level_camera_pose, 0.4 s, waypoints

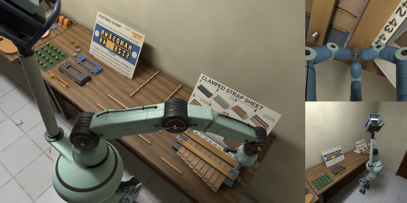R 416 1069 451, 1 100 0, 69 0 73, 17, tips 0 -18 132, 14 8 132, -14 8 132. Base. Camera 1954, 0 79 61, 100 0 0
R604767363501600500569500573017t500500500i500500500m500500500 B500500500

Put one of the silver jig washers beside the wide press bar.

R604770363501600500569500573002t500502499i497499499m502498498
